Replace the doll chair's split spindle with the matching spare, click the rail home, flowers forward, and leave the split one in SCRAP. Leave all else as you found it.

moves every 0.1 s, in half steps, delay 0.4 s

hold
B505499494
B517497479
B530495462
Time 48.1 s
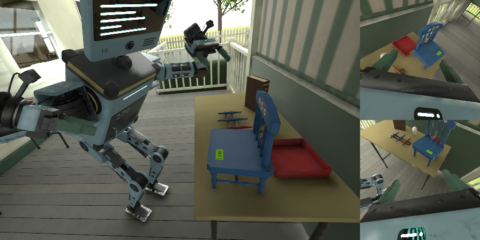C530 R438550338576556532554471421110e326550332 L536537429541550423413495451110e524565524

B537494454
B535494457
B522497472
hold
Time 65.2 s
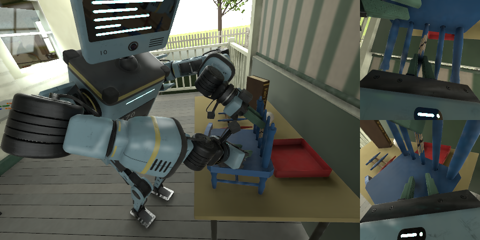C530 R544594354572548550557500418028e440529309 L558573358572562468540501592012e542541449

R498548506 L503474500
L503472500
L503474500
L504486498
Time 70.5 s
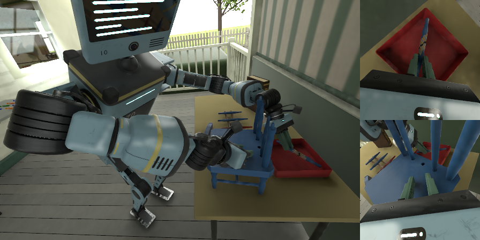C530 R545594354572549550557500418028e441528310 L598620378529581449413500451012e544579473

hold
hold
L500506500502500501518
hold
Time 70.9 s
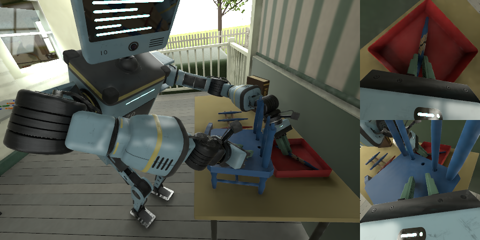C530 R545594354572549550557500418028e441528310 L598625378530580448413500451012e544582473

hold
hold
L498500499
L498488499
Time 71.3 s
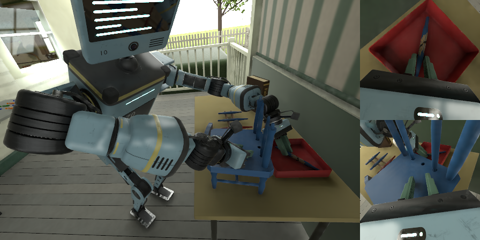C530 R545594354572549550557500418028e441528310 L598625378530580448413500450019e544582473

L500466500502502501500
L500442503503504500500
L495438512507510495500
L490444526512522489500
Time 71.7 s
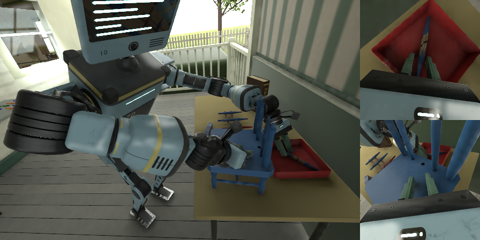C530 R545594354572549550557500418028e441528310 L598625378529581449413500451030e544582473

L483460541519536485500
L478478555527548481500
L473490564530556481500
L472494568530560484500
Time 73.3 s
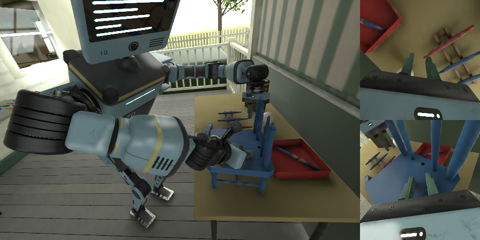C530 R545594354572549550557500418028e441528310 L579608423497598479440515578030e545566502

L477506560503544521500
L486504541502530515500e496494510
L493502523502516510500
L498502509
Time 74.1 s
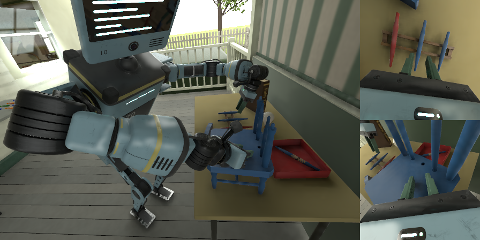C530 R545594354572549550557500418028e441528310 L568610450464593502507500600030e542564511

hold
hold
hold
L497498500
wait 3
L500508500
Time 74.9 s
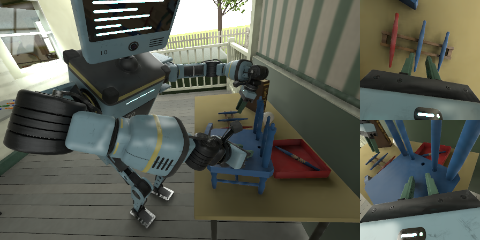C530 R545594354572549550557500418028e441528310 L568610450464593502507500600030e542564511

L500518497
L500532497
L501542496
L501544496500498500500
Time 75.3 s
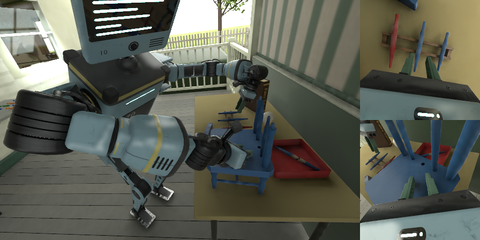C530 R545594354572549550557500418028e441528310 L567610450464593502507500600030e542564511

L500540497
L501532498
L502526501
L500516500
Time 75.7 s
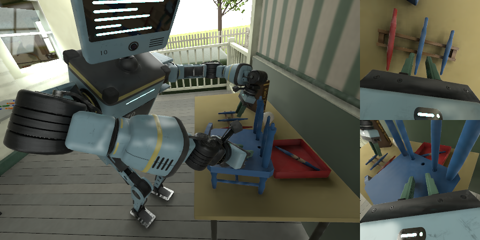C530 R545594354572549550557500418028e441528310 L567617450464593502506500600030e542567511

L500510500
hold
hold
hold
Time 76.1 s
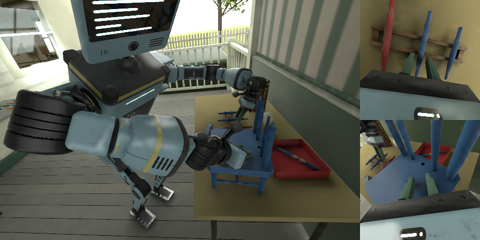C530 R545594354572549550557500418028e441528310 L568623450464593502506500600030e542569510

L500500500500500500477
hold
hold
hold
hold
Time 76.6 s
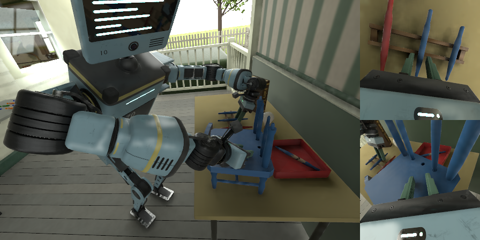C530 R545594354572549550557500418028e441528310 L567624450464593502506500600030e542570510

hold
L501494498
L501484498
L500466494498500499500
L495446488498500496500
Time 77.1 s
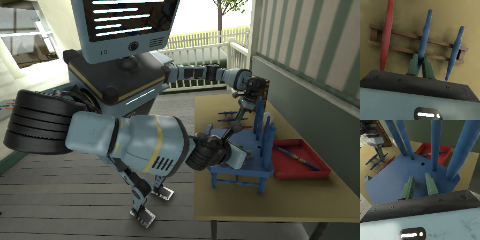C530 R545594354572549550557500418028e441528310 L567624450464593502506500600012e542570510

L490426472495502490500
L483418456493504483500
L478412441493504478500e509466487
L474410427491502474500
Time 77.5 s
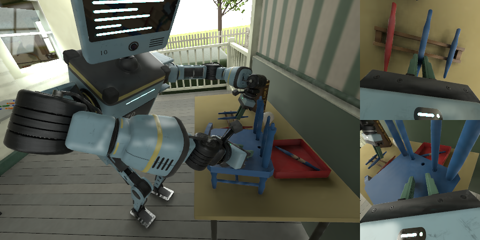C530 R545594354572549550557500418028e441528310 L567619449465594501506501600012e542569510

L473412418488502471500
L470416416488504471500
L473416413488502468500
L474420411489502467500e514452441
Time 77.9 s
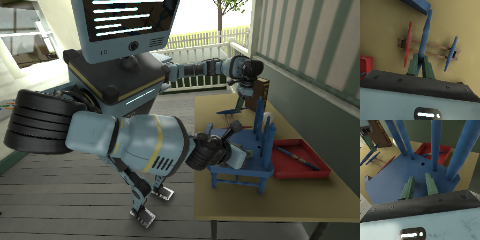C530 R545594354572549550557500418028e441528310 L564603441475597498508504600012e543563509

L474424405489502464500e511436433
L476428402489502461500e506438426
L480434398489504458500
L481440391487506451500
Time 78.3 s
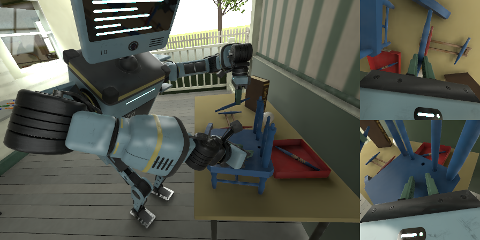C530 R545594354572549550557500418028e441528310 L557582420501599490512510599012e546556499

L484450391486506446500
L487460390487508438500
L493472396490510435500
L498484402491510434500
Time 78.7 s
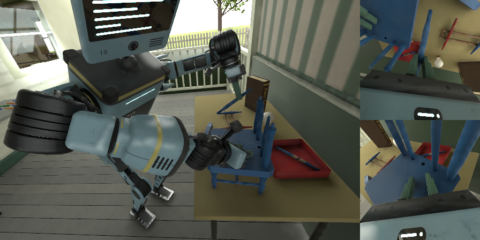C530 R545594354571549550557500418028e441528310 L552569402526595483517513598012e548543483

L503496418492510440500
L510504431495508445500e479490445
L518512446496506456500e482486460
L526518461498504472500e487488475
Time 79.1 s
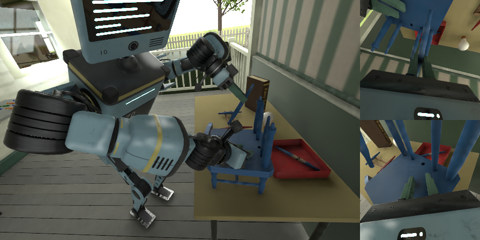C530 R545594354572549550557500418028e441528310 L549559376567569472529510595012e545536462

L532520475499502486500e495500488
L534520485
L528518490
L519512493
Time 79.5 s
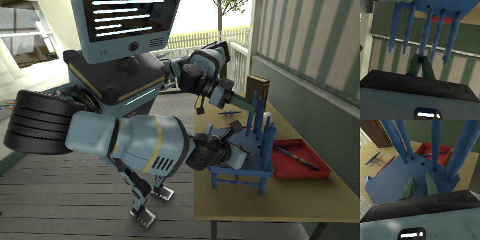C530 R545594354572549550557500418028e441528310 L552560362585540466536502593012e540533450

L511506496
hold
L501502498
hold
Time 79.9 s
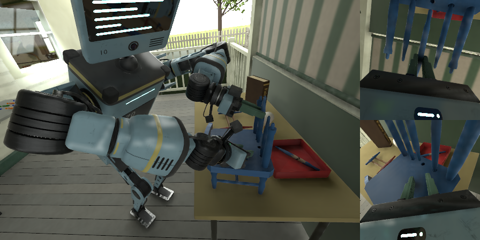C530 R545594354572549550557500418028e441528310 L558564359587536466536501593012e540534448

L500502500501500498500
L500500500
hold
hold
hold
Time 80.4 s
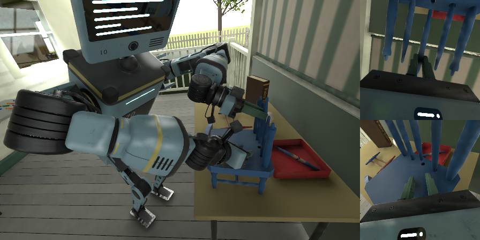C530 R545594354572549550557500418028e441528310 L559564359587537466536501593012e540535448

L501504498
L503508500
L503516500500500503500
L502520501
L502522501
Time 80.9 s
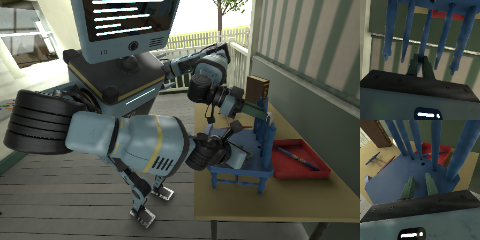C530 R545594354572549550557500418028e441528310 L559564359587536466536500593012e540535448

L500522500
R500510500 L501524498
L501522498
R500512500 L500518500
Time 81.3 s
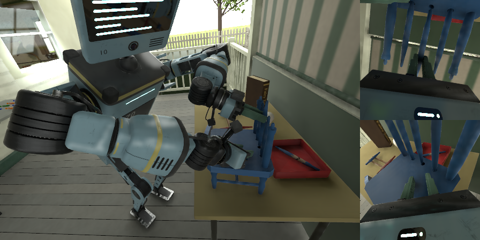C530 R545594354572549550557500418028e441528310 L559567359586537466536500593012e540536448

L500514500
R500512500
hold
hold
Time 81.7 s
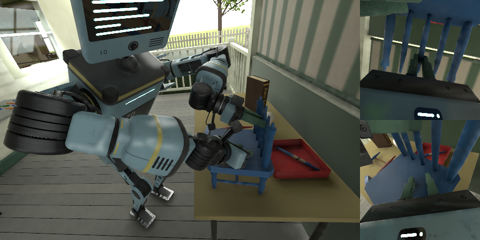C530 R545594354572549550557500418028e441528310 L559571359587537466536500593012e540538447

L500506500
hold
L500508500502500504500
L503508500
L500508500
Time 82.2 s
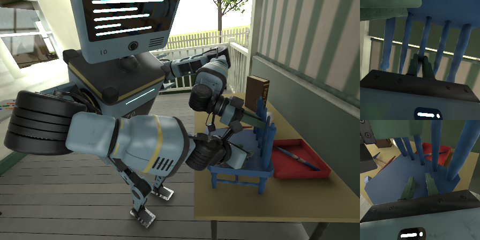C530 R545594354572549550557500418028e441529310 L559573359587537466536500593012e540539447

R500512500 L500506500
L500504500
L500500500502500501500
L500498500
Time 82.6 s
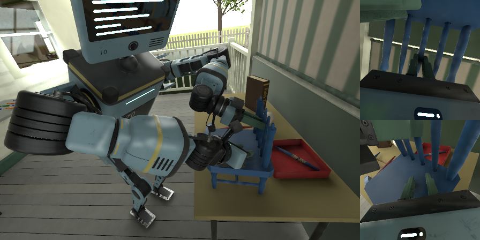C530 R545594354572549550557500418028e441529310 L559573359586537466536501593012e540539447

L499496502500500500500
hold
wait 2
L500498500500500500525
L500498500
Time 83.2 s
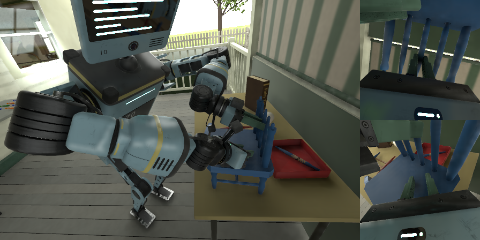C530 R545594354572549550557500418028e441529310 L559574359586537466536501593012e540539447

hold
hold
L497500500
L492498503
L479494508
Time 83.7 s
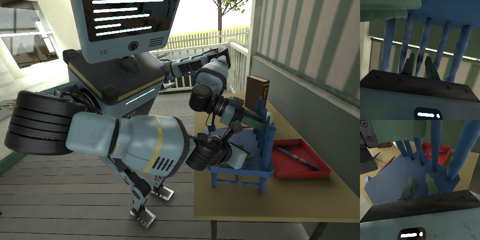C530 R545594354572549550557500418028e441529310 L559573359587537466536501593035e541539447

L470490513e496480499
L465492525495498509500e499470510
R500510500 L464498541490494521500e508478528
L471510557483490535500e520500550
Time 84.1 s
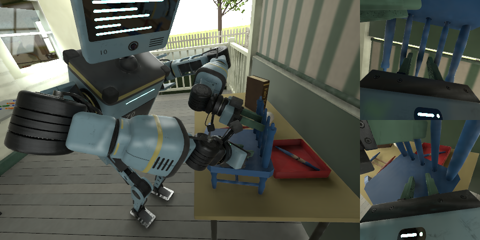C530 R545594354572549550557500418028e441529310 L558573359586537466536501593037e540539447

R503508500 L479528569475486550500
R500506500 L483536578470482559500
L481538579467478562500
L477544578469476563500
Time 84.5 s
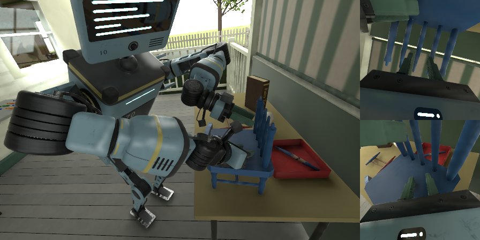C530 R545594354572549550557500418028e441528310 L551571364584541466535507594037e541534450

L474546573472474563500
L471546570473472564500
L469548569476468564500
L467548565477468562500
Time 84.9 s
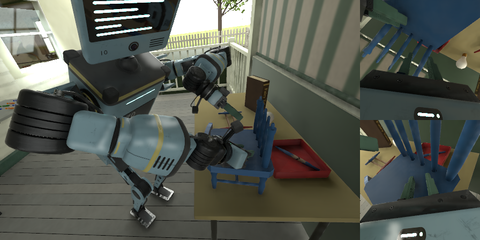C530 R545594354572549550557500418028e442528310 L546578380567565464514537592037e547542467

L466548558479468561500
L465548555483466559500
L464548551486466559500
L462548546487466558500
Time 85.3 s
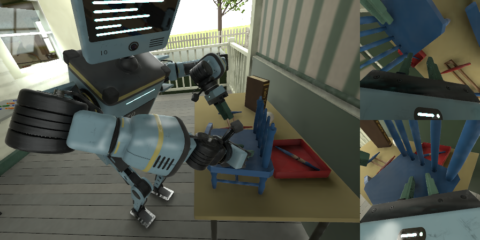C530 R545594354572549550557500418028e442528310 L540588396540582459474553581037e548553488

L462548544487466558500
L462546541490468557500
L463544537492470552500
L468536528496474541500
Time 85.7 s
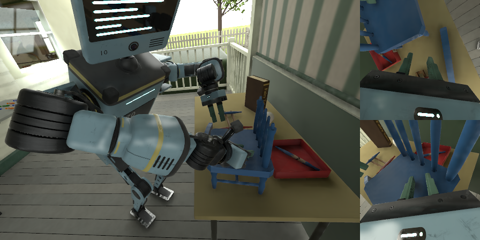C530 R545594354571549550557500418028e442528310 L532598408512588453434542562037e544562507

L479524518498482530500
L489514509498490517500
hold
hold
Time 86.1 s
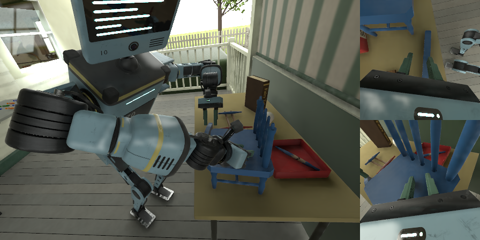C530 R545594354571549550557500418028e442528310 L525606415491584447411517543037e536566523

L500500500
hold
hold
hold
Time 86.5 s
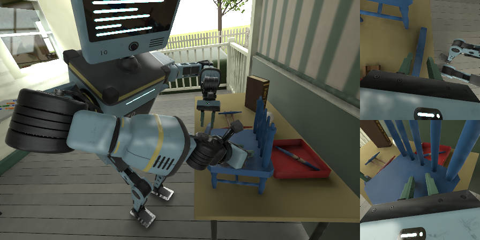C530 R545594354571549550557500418028e442528310 L521611419482581444405500531037e533567527

L500506497
L498514493499500502500
L496526486
L496534483
L496540486
L496540489
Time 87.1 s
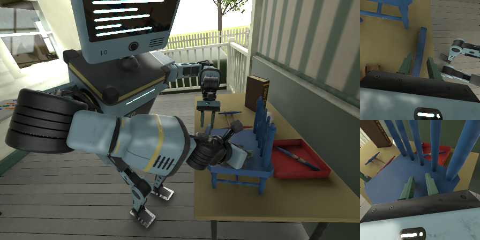C530 R545594354571549550557500418028e442528310 L521612419482581444405500532037e533567527

L498536493e502510491
L500530500
L500520500
L500514500
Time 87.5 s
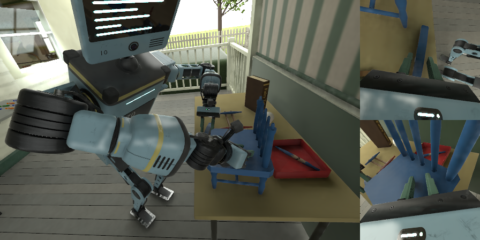C530 R545594354571549550557500418028e442528310 L520619416481580443405500532037e534571524

hold
hold
hold
L500500500500500500462
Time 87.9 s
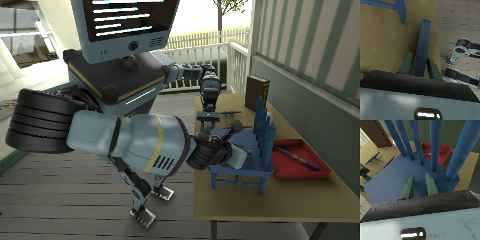C530 R545594354571549550557500418028e442528310 L519625415481580443405500532037e535573523

hold
hold
hold
R498504499 L500496500
R496500499 L500488500
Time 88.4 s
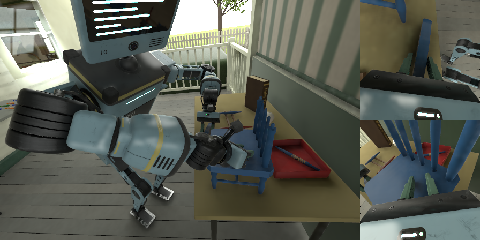C530 R545594354571549550557500418028e442528310 L520626415481580443405500532030e535573523

R491492498 L495470503502502501500
R483482495 L485452508506506502500
R474472496500504500500 L476432509510510504500
R469464499498510499500 L473416500516516503500
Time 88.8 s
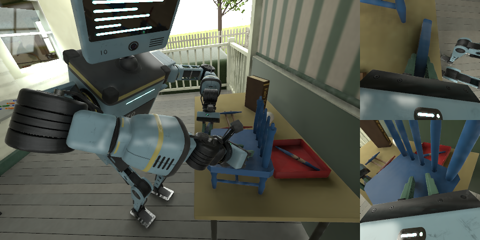C530 R545594354571549550557500418028e442528310 L520625415481580443405500532021e534573523

R468458506500516497500 L483406483517518502500e538468438
R473454513503520497500 L505402461518516500500e547464413
R476452519503524497500 L526404443515512498500e544462401
R476450521501526496500e468504482 L541412432510506495500
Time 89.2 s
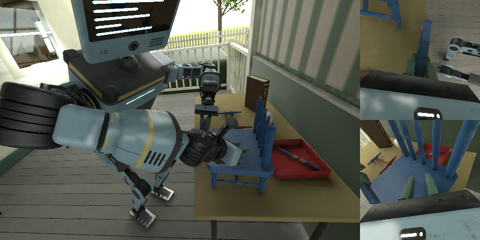C530 R542590353572550549556500417028e438525309 L517616416478582447406497535021e536570522

R476448524501526496500e470514479 L552416426504500495500
R475448526501526496500e482520484 L557420420501496496500
R476452524501528496500e492520488 L560426417498492496500
R476450521501528496500e503512497 L562428416495490496500
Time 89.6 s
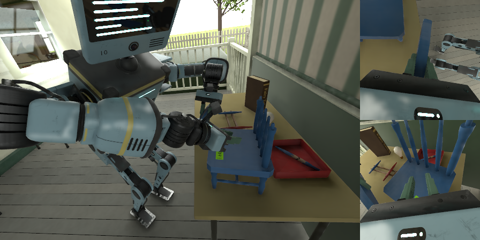C530 R535579356580547536541500409028e429521306 L518593407473588462411492545021e544562505

R477452520501526496500e507504501 L565430416491488498500
R480460520501522496500e513504503 L565432416490486499500
R485470514501516496500e513506503 L567434415489486498500
R491482508500510497500 L568434413486484498500
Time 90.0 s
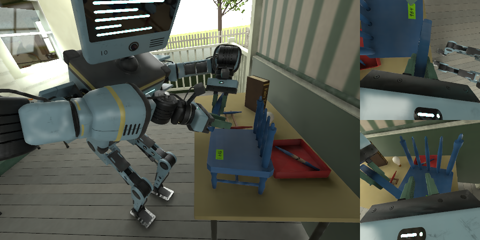C530 R530569362587545520522500403028e425525303 L530576390476589462410494542021e549554486

R496490505 L565440416484482500500
R500496503500502500500 L562450424484482500500
L550466437487486499500
L535486457490490499500
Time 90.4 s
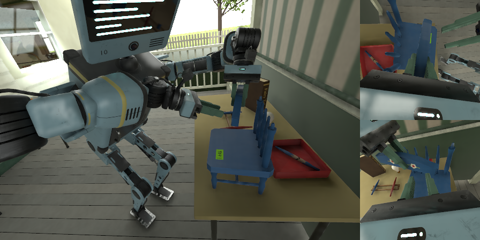C530 R526561365590542507508500400028e427526303 L544561372481586454406497534021e548546470

L520502475493494499500
L509510489
L503510497
hold
